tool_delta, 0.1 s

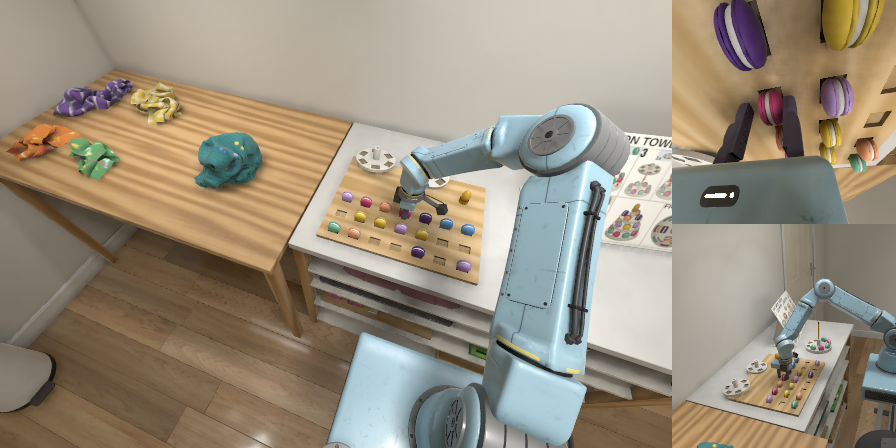R 207 684 515, 1 100 0, -34 0 -94, 36. Base. Camera 713, 0 82 57, 100 0 0

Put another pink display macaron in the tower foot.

R500500500500500500484 B500500500
